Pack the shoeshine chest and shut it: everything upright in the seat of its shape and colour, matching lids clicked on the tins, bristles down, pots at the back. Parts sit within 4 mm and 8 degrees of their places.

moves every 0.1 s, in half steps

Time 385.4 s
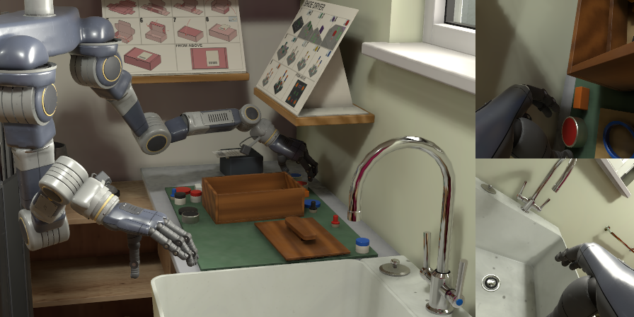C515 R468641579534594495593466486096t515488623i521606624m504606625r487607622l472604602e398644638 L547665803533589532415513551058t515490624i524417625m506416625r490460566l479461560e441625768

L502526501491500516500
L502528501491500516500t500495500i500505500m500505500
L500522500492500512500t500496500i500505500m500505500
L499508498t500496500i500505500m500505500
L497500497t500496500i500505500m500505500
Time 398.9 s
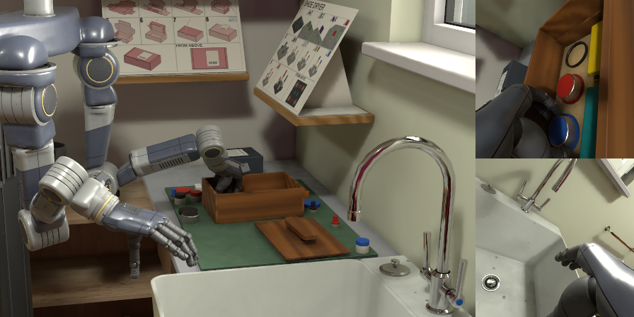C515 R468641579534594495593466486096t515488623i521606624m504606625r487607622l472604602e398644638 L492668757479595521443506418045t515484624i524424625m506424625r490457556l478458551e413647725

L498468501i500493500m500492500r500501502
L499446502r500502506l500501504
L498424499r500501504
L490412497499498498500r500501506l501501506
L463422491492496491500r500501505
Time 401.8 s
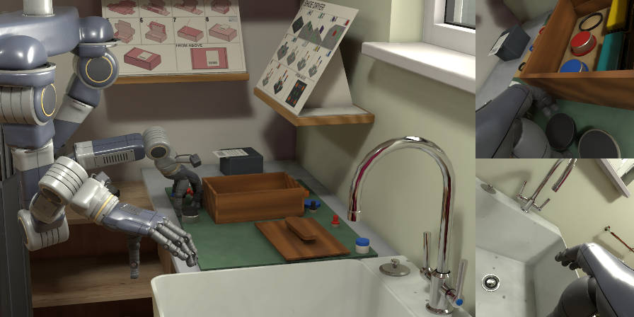C515 R468641579534594495593466486096t515488623i521606624m504606625r487607622l472604602e398644638 L467673749500600501449501414060t515491624i524416625m507415625r490460566l479461559e377637711

L498502499500496500500t500495500m500505500
L498500499500494500500i500505500m500505500
Lt501495500i500505500m500505500
Lt501495500i500505500m500505500
L499500502i500505500m500505500
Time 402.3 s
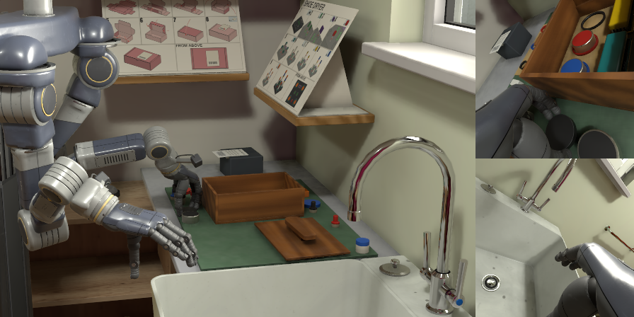C515 R468641579534594495593466486096t515488623i521606624m504606625r487607622l472604602e398644638 L467673749500600501451501413050t514488624i524423625m506422625r490460566l479461559e378637711

Lt501500500i499500500m500505500
Lt501498500i499500500m500501500
Lt501497500i500501500r500500499l500500499
Lr500500498
L498496499t500496500l500500498
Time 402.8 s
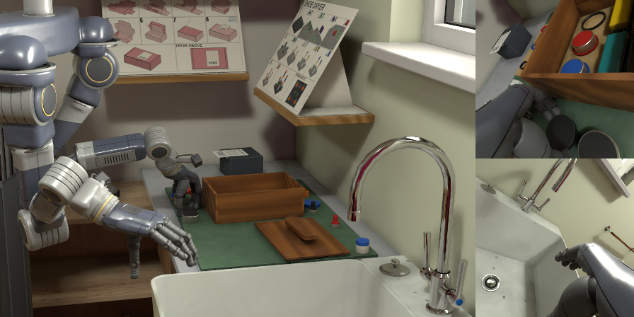C515 R468641579534594495593466486096t515488623i521606624m504606625r487607622l472604602e398644638 L467673749500600501451501413049t515488624i524424625m506424626r490460565l479461559e378637711

L498474499
L499450502
L500436500501506498500
L499436496500514500500
L498450491500526500500
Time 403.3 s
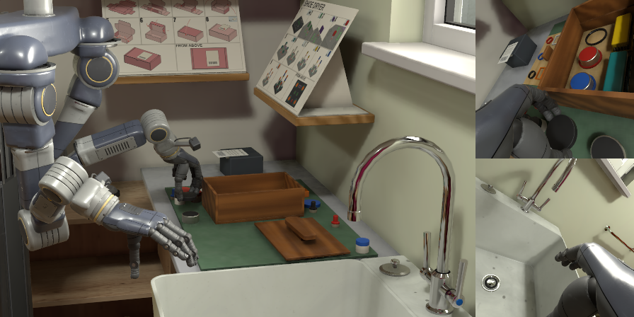C515 R468641579534594495593466486096t515488623i521606624m504606625r487607622l472604602e398644638 L467660749501600501447501415049t515488624i524424625m507423626r490460564l479461557e381639713

L499466489500534500500
L500474487500536500500
L502478486500536500500
L502482486500534500500
L502484486500534500500
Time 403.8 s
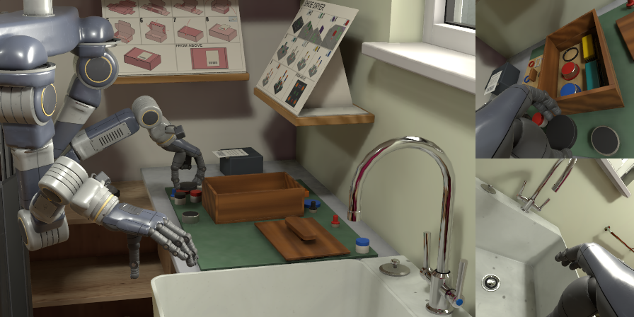C515 R468641579534594495593466486096t515488623i521606624m504606625r487607622l472604602e398644638 L468653745501600501422501437049t515488624i524424625m507423626r490460564l479461557e379638713

L500488485500536500500
L501490484500536500500
L501494484500536500500
L502498486498536499500
L502500486498536499500
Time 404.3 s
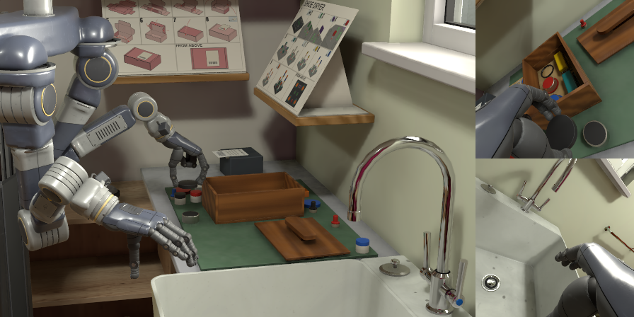C515 R468641579534594495593466486096t515488623i521606624m504606625r487607622l472604602e398644638 L469650741501600500405501467049t515488624i524424625m507423626r490460564l479461557e379638713

L501504484500536500500
L501508484500534500500
L500512485500534500500
L500516485500536500500
L502520486500536500500
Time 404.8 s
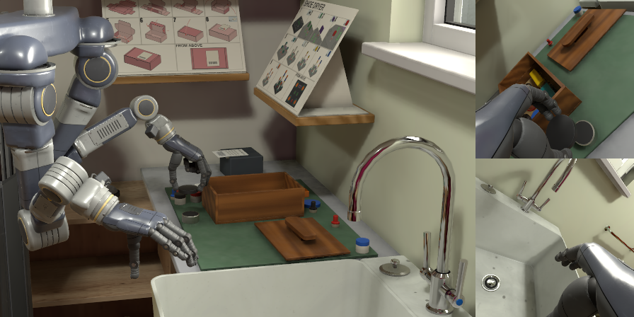C515 R468641579534594495593466486096t515488623i521606624m504606625r487607622l472604602e397644638 L469653736501600500400501501049t515488624i524424625m507423626r490460564l479461557e380639713

L502524486498536499500
L501528488498534499500
L500530492500530500500
L498530493500524500500
L497520497500512500500
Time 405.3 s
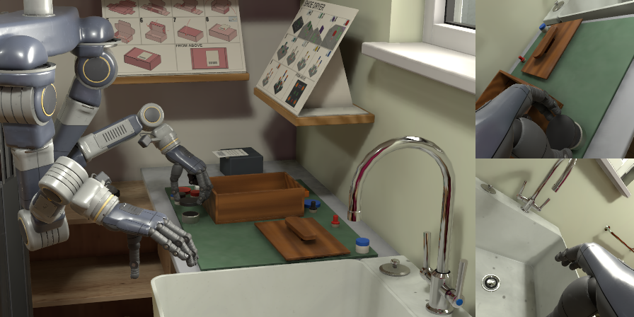C515 R468641579534594495593466486096t515488623i521606624m504606625r487607622l472604602e397644638 L470661733501600499405501531049t515488624i524424625m507423626r490460564l479461557e382639715

L498506499
L498498499501500498500
hold
L500500500500500500500
L500500500
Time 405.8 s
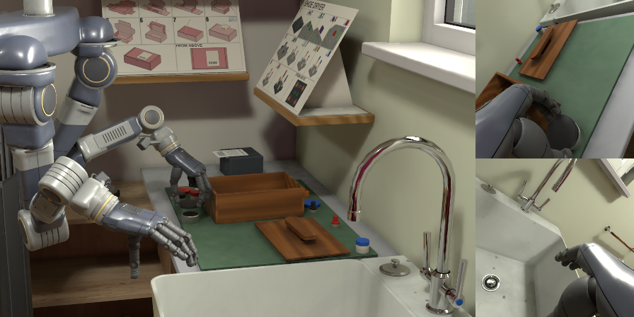C515 R468641579534594495593466486096t515488623i521606624m504606625r487607622l472604602e398644638 L470662733501600500405502532049t515488624i524424625m507423626r490460564l479461557e381639715

L500502500
L500514500
L502528501
L502530501
L499524502
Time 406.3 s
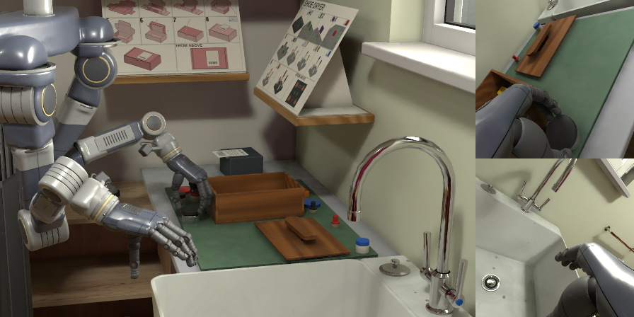C515 R468641579534594495593466486096t515488623i521606624m504606625r487607622l472604602e398644638 L471667733501600499405501532049t515488624i524424625m507423626r490460564l479461557e380638715

L498518501
L498514499
L498508499
L498504499
hold
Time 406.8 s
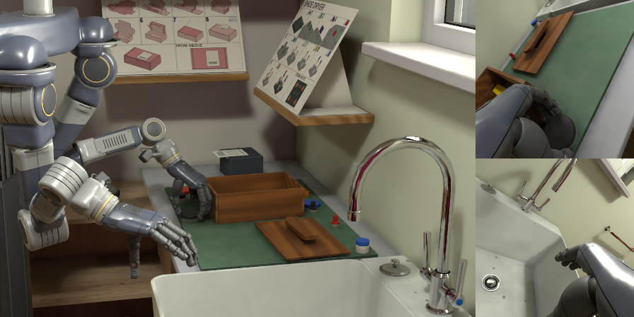C515 R468641579534594495593466486096t515488623i521606624m504606625r487607622l472604602e398644638 L470670733501600500405501532049t515487624i524424625m506423626r490460564l479461557e378638715

hold
Lt500494500i499503500m500503499r500500499
L498506499t501481497i498510498m500509497r500499498l500499499
L500510500t503466492i498517497m499516495r500500497l501499498
L498510501t504457486i498521494m499520493r500500497l501499498
L498510501r500500497l501499498
L499512502t504457486i498522494m500521493r500500497l500500498
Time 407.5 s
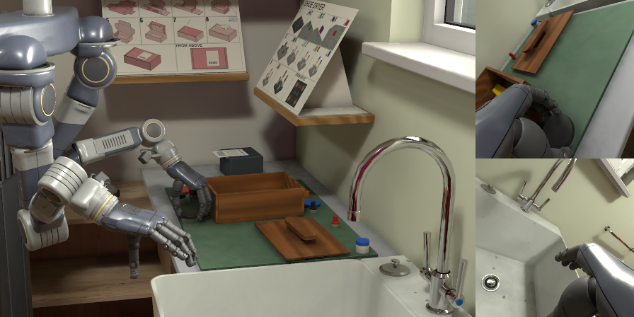C515 R467641578534594495593466486096t515488623i521606624m504606625r487607622l472604602e398644638 L470671733502600500405502532044t515485624i524426625m506425625r490459560l479460555e378637714

L499514502l500500498
Lr499499497l500500498
L498516501
hold
Lr500499499l500499499
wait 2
L498506501t502477496i498511498m500511498
L498500501t501500500i500501500m500501500
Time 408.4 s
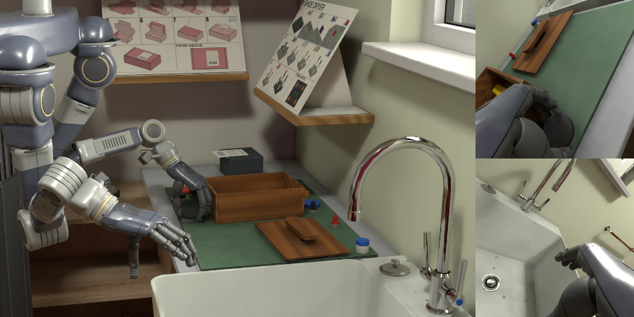C515 R467641578534594495593466486096t515488623i521606624m504606625r487607622l472604602e398644638 L470671733502600500405502532044t514485624i525426625m506425625r490458556l478459552e378638714

Lt500502500i500499500m500499500
L498502499t500502500i500497500m500498500
Lt500502500i500496500m500496500
Lt500506500i500493500m500493500r500501502l500501502
Lt500503500i499495500m500493500r500503503l500502504
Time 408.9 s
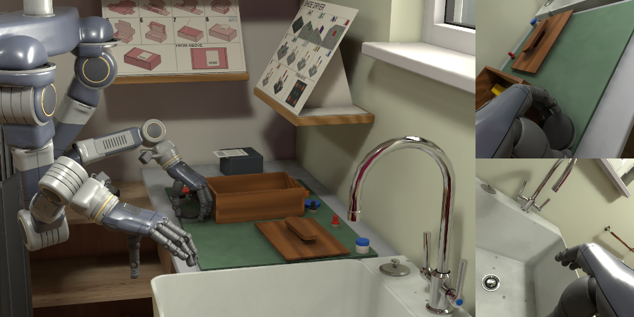C515 R468641579534594495593466486096t515488623i521606624m504606625r487607622l472604602e398644638 L470671733501600500405501532054t515490625i525421625m506421625r490458557l478459552e378638715

L499496502t500501500m500494500r500501506l500501503
L499480502t500498500m500495500r500500504l501502503
L500468500r500501503l501502503
L500476500t500498500m500497500r500500502l501501503
Lr500500502
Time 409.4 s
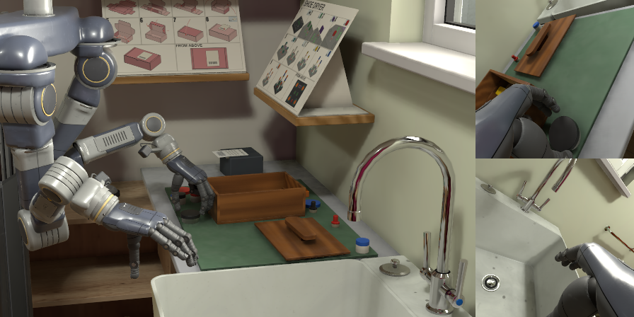C515 R468641579534594495593466486096t515488623i521606624m504606625r487607622l472604602e397644638 L470666733501600500405501532059t515490625i524418625m506414625r490461563l479462557e379638715

Lm500499500r500500502
Lr500500502l500500501
Lt500496500i500504500m500503500l500499502
L498502501t500489500i500512500m500512500
L496504501501500502500t500489500i500512500
Lt500489500i500506500m500512500
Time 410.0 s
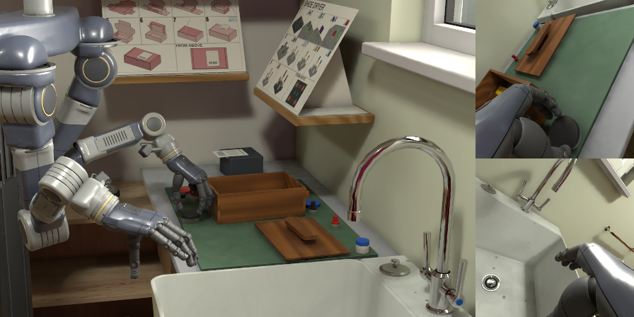C515 R468641579534594495593466486096t515488623i521606624m504606625r487607622l472604602e397644638 L470667733501600500405501532040t515481625i524428625m506423625r490460566l479461560e380638715

Lt500497500i500504500m500505500
Lt500497500i500499500m500505500
Lt501493498i499503499m500504498l500500499
L498502501t502477493i499510497m500511496r500499498l500500497
L498504501t504464486i498517495m499517493r500500497
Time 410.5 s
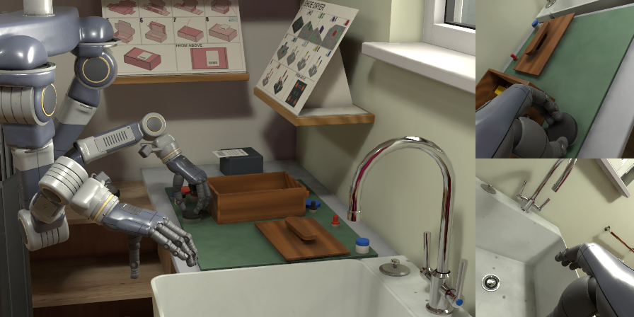C515 R468641579534594495593466486096t515488623i521606624m504606625r487607622l472604602e398644638 L470667733500600500405500532015t516465622i523436623m506434623r490460564l478461558e380638715

L498508499t503470488i498514496m499515495r500500497l501500497
L500514500t498517506i501492503m500494504r500500502l500500502
L498518499t498525509r500500502l500500502
L498522501i502486505r500500502
L499502502499500502500t499519504i502485504m501491503r500500501l500500501
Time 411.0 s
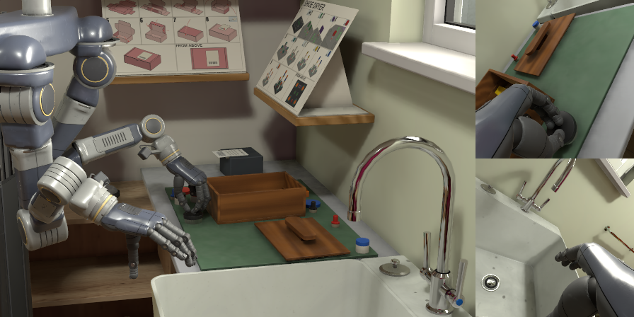C515 R467641578534594495593466486096t515488623i521606624m504606625r487607622l472604602e398644638 L470668733502600500405501532010t516464622i523441623m506437623r490460565l478461559e379638715

L499500502499500502500t499520504i502483505m501490504
Li502486503m501493502
Lt500501500m500497501
Lt500496500
Lt500501499i501485500m500494500
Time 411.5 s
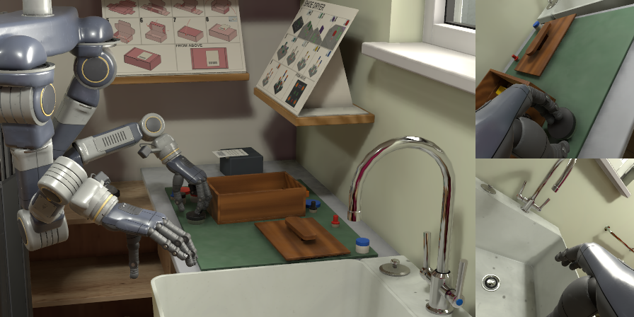C515 R467641579534594495593466486096t515488623i521606624m504606625r487607622l472604602e398644638 L470667733502600500405502532032t515477625i524431626m506429626r490460566l478461560e379638715

L498500499t500511500i501476499m500484500
L496498499501500504500t500514500i500474497m500482499
L498496499t500510500i499487498m500486499
Li499504500m500495499
Li499510501m500503500
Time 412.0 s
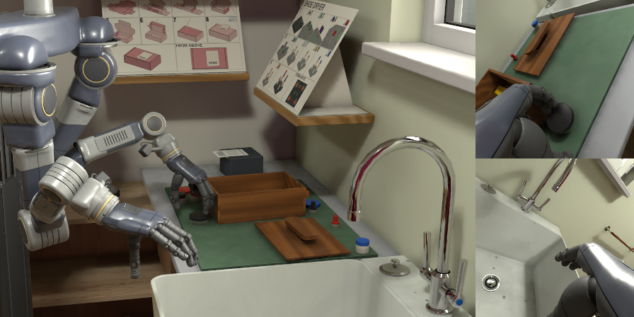C515 R468641579534594495593466486096t515488623i521606624m504606625r487607622l472604602e397644638 L470666733500600500405500532065t515490624i524409625m507410625r490460566l478461560e380639715

L498502499504500499500i500509501m500505500
L497506497516500494500m500504500
L495510494528500489500m500502500
L493512494534500489500
L493518496536500490500
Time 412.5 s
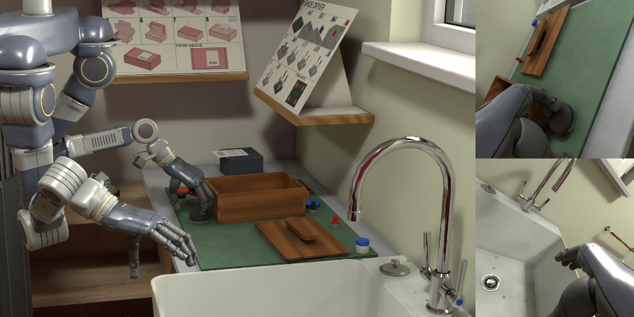C515 R467641578534594495593466486096t515488623i521606624m504606625r487607622l472604602e398644638 L470667732509597521405502532060t515491624i524416625m507415625r490460566l478461560e370633715

L494524498536500492500
L496526499533500495500
hold
L496526507507500506500
Li502499501
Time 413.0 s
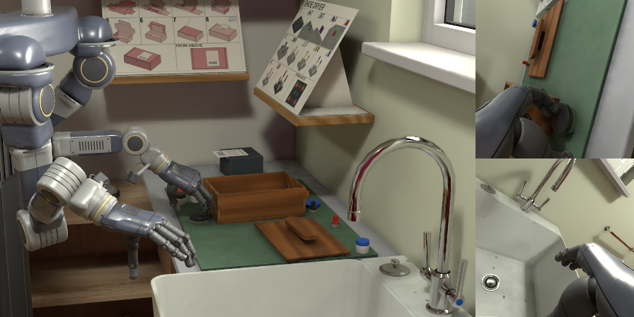C515 R467641578534594495593466486096t515488623i521606624m504606625r487607622l472604602e398644638 L470667731517591537406504533059t515491624i522417625m507415625r490460566l478461560e362626714

hold
Lt500495500i502506501m500505500
L495526509i501506501
L495528509t500495500m500505500
Lt500496500m500505500
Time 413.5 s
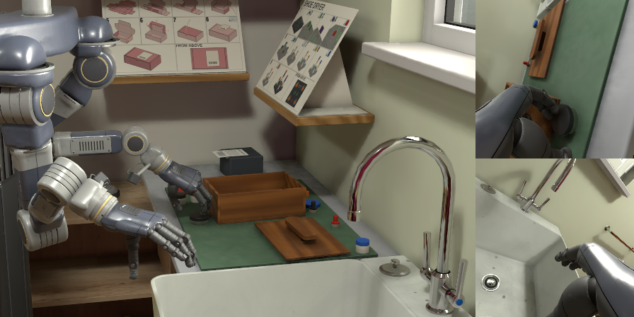C515 R467641578534594495593466486096t515488623i521606624m504606625r487607622l472604602e398644638 L471667731517591537406505533051t515486624i522419625m507421625r490460566l478461560e362626714

Lt500496500i501505500m500505500
Lt500496500m500505500
L493520510t500496500m500505500
L491496510t500496500m500504500
L493464508t500496500i501505501m500504500
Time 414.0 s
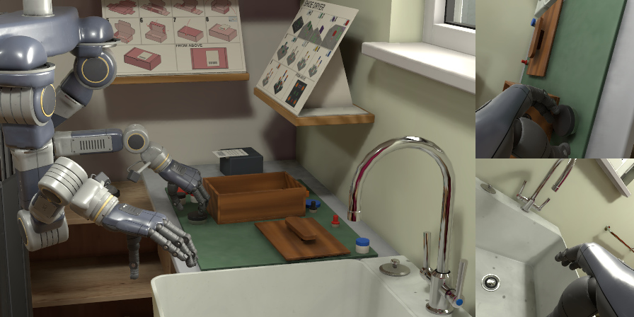C515 R468641578534594495593466486096t515488623i521606624m504606625r487607622l472604602e398644638 L470665732514592538405501533039t515480624i523422625m506428625r490460566l478461560e363627714

L498424506t500496500i501504500m500504500
L505404506t500496500i500504500m500504500
L521410514502506501500t500496500i500505500m500504500
L542428527502514501500t500496500m500504500
L565452540499516502500t500496500i500504500m500504500
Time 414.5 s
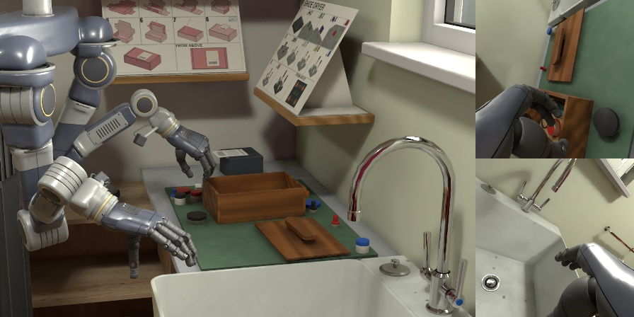C515 R467641578534594495593466486096t515488623i521606624m504606625r487607622l472604602e397644638 L477643737516591538408500539027t515474624i524428625m506435625r490460566l478461560e382640717

L581472551499518502500t500496500i500505500m500504500
L586482554500518500500t500496500m500504500
L584488554500518500500t500496500i500504500m500504500
L584494554500518500500t500496500i500505500m500505500
L584498554501518498500t499496500m500505500
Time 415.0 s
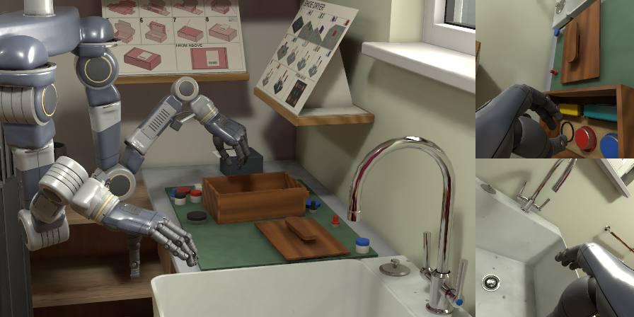C515 R468641579534594495593466486096t515488623i521606624m504606625r487607622l472604602e398644638 L501640751521592534416499554015t516468625i524436625m506441625r490460566l478461560e421646724

L584502554501518498500t499496500i500505500m500505500
L582506553501518498500t500495500i500505500m500505500e572478540
L575508549501516498500t500495500i500505500m500505500
L565510542501514498500t500495500i500505500m500504500
L546512528501512498500t500495500i500505500m500503500
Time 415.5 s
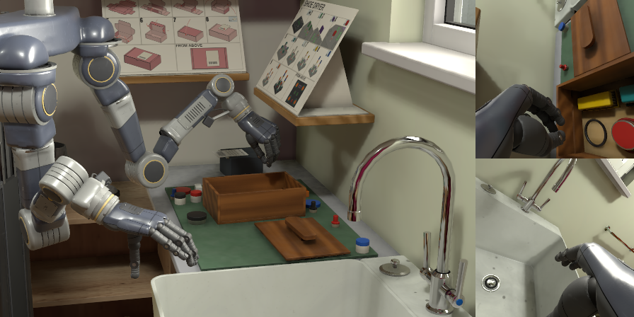C515 R468641579534594495593466486096t515488623i521606624m504606625r487607622l472604602e398644638 L523642764527592530426500567000t515461625i524443626m506449625r490460566l478461560e441640734

L528510517501510498500t500495500i500505500
L512506508i500505500
Lt500496499i500501499m500502499
Lt501491497i499503499m499505498r500500499l501500499
Lt500494498i499501499m499503498r500500497l501500497
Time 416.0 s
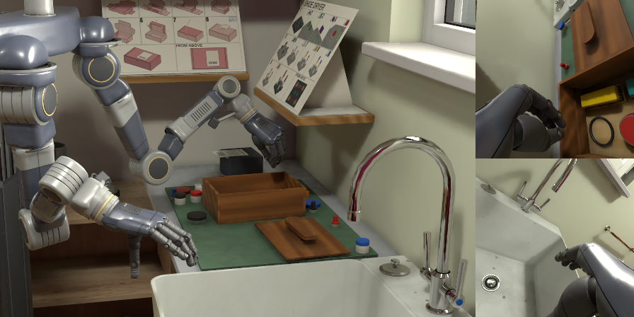C515 R468641579534594495593466486096t515488623i521606624m504606625r487607622l472604602e398644638 L526644766528591529428500569000t515457624i523447625m506449626r490460565l479461559e444639736

hold
Lm500502499r500500497l500500497e507498492
Lr500499498e513496483
hold
L484494489t500502500i501497501m500497500
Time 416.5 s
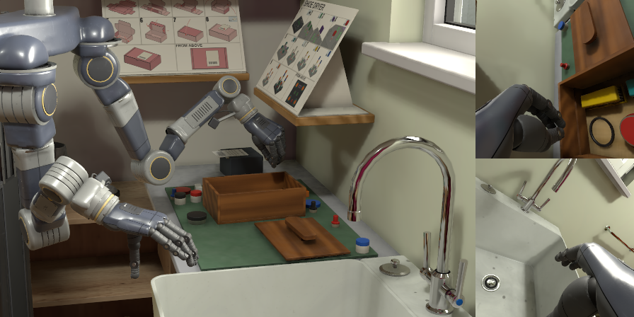C515 R468641579534594495593466486096t515488623i521606624m504606625r487607622l472604602e398644638 L525644765528591529428500569000t515457624i523447625m506449626r490459561l479461556e445639733

L463490477t500518501i502484502m501484501r500500502l500500502
L442490462t500531501i502476501m501472501r500501504
L425494449498500501500t500532500i500475500m500472500r500501504
L417498442i499481499m499480499l500500502
L415502442i499489499
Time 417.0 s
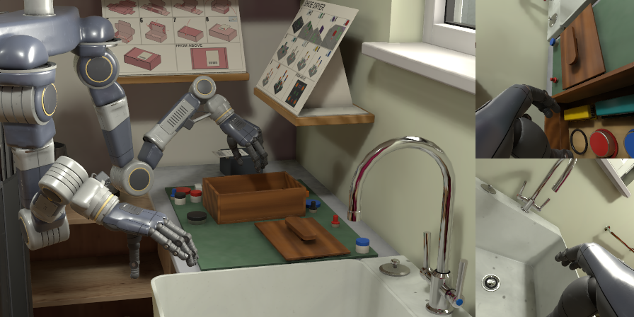C515 R468641579534594495593466486096t515488623i521606624m504606625r487607622l472604602e398644638 L507642753528591529428501569060t515491625i524416626m506416626r490460566l478461558e433644728

L415508442t500503499
L415512442
L417516442
L417520442
L420530445
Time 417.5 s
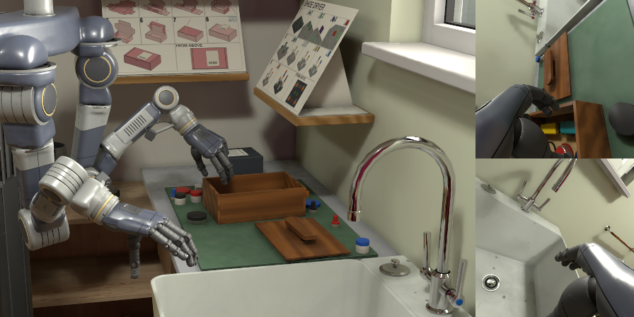C515 R468641579534594495593466486096t515488623i521606624m504606625r487607622l472604602e398644638 L484647737528592529428501569064t515493624i524413626m506414626r490460566l478461559e403646719

L425542451498500501500
L444556463
L468570480
L488566492
L496552499
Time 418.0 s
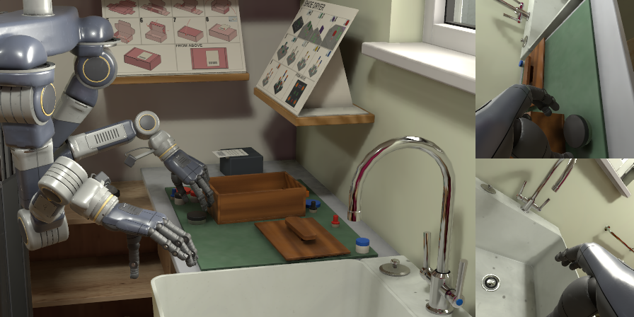C515 R467641579534594495593466486096t515488623i521606624m504606625r487607622l472604602e398644638 L474663731528592528428501569064t515493624i524413626m506414626r490460566l478461559e374635713

L498530499
L498512499
hold
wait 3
L499498502
hold
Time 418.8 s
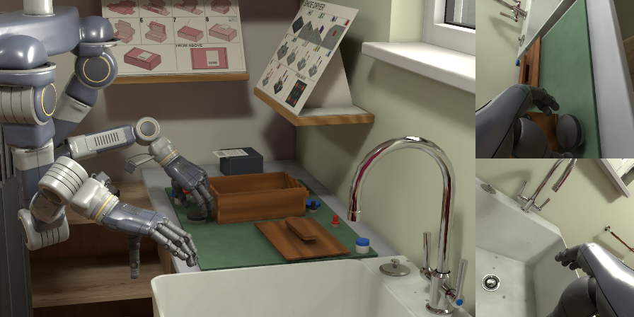C515 R468641579534594495593466486096t515488623i521606624m504606625r487607622l472604602e398644638 L474665731527592528428501569064t515493624i524413626m506414626r490460566l478461559e373634713

L499498502
hold
hold
L498512499t500497500i500501500m500502500
L498524499t500494500i500504500m500505500
L498524499t500494500
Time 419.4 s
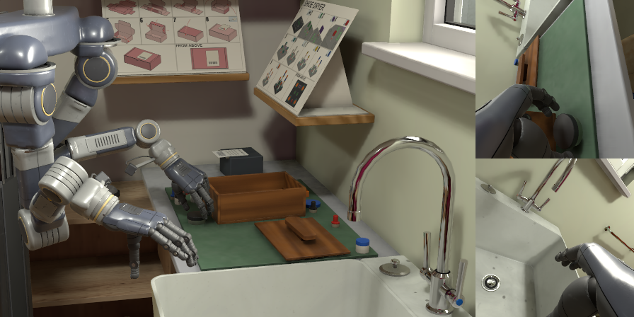C515 R468641579534594495593466486096t515488623i521606624m504606625r487607622l472604602e398644638 L474668731527592528428501569060t515490624i524415626m506416626r490460566l478461559e372634713

L498516501t500495500i500505500m500505500
L498508501t500496500i500505500m500505500
Lt500496500i500505500m500505500
Lt500496500i500505500m500506500
L498496499t500501500i500505500m500500499
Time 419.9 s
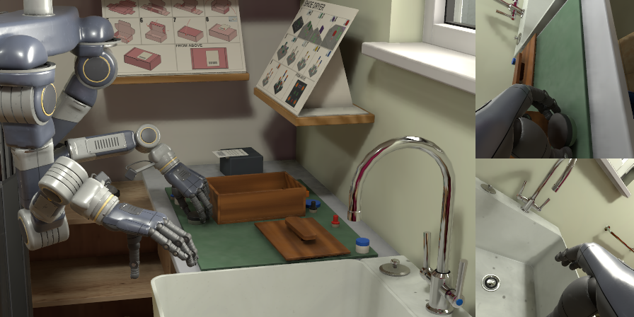C515 R468641579534594495593466486096t515488623i521606624m504606625r487607622l472604602e398644638 L474670731528592528428501569049t515486624i524422626m506422626r490460566l478461559e372633713

L498474499t500496500i500502500m500502499
L500448500t500489499i499503499m500504498r500499498l501500499
L499422502t501482498i499505499m500508499r500500497l501500497
L503410503i499507499
L522420517t501484497i499508499m500509498r500500497l501500497
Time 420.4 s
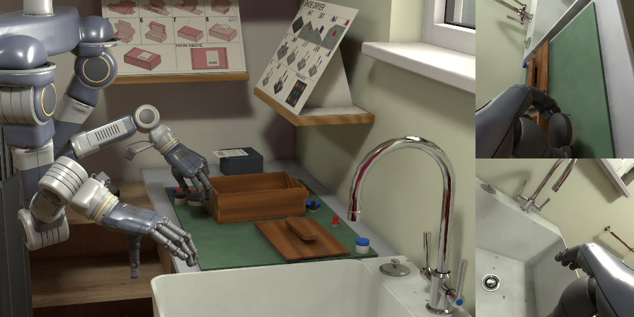C515 R468641579534594495593466486096t515488623i521606624m504606625r487607622l472604602e398644638 L474655731528592528428501569047t515484624i524422625m506422626r491460563l479461557e378637715

L544438534i499509499m500510497r500500497
L564460546l500500498
L576478553m500509498r499500497l500500498
L579488558
L579492558i499507499r500499497l500499498
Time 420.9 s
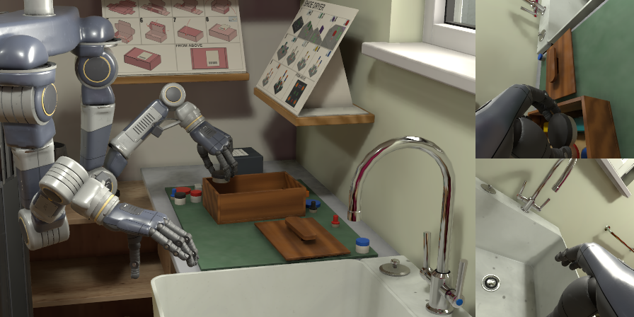C515 R468641579534594495593466486096t515488623i521606624m504606625r487607622l472604602e398644638 L492645743527592527428501569046t515485624i524423625m506423625r490460559l479461553e413647721

L579494558
L579496556
L579500556r499499499l500499499
L579502556
L572504552
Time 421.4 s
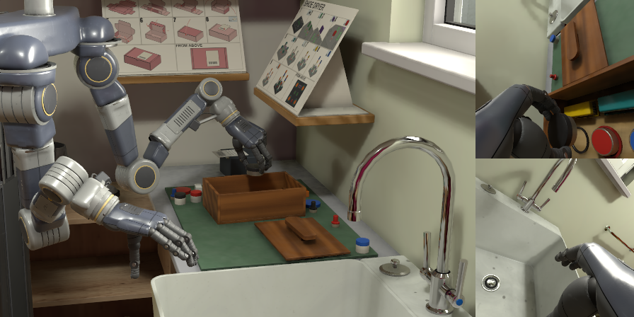C515 R468641579534594495593466486096t515488623i521606624m504606625r487607622l472604602e398644638 L515645759527592527428501569046t515484624i523423625m506423625r490459557l478459552e438642729

L562506545r500498499l500499499
L547506532
L529508521
L514504510
hold
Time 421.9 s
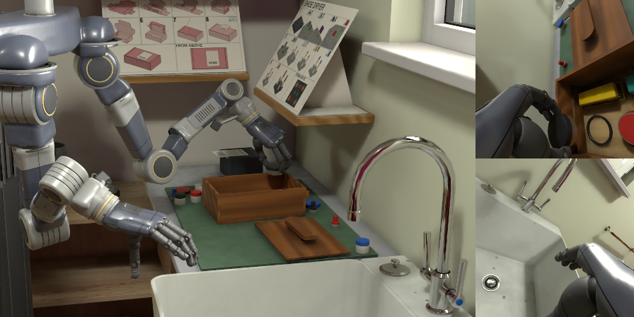C515 R468641579534594495593466486096t515488623i521606624m504606625r487607622l472604602e398644639 L527647767527592527428501569046t515484624i523423625m506423625r490457556l478458551e447638733

L498498499
hold
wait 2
L497498497
hold
hold
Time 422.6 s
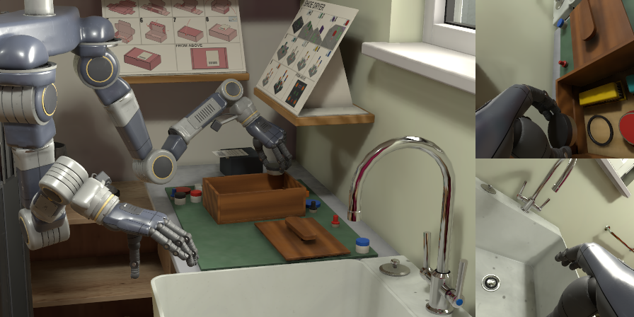C515 R468641579534594495593466486096t515488623i521606624m504606625r487607622l472604602e398644638 L527647767528592528428501569046t515484624i523423625m506423625r490457556l478458551e447638733

hold
L498520499
L499546498
L499564498
L498570499
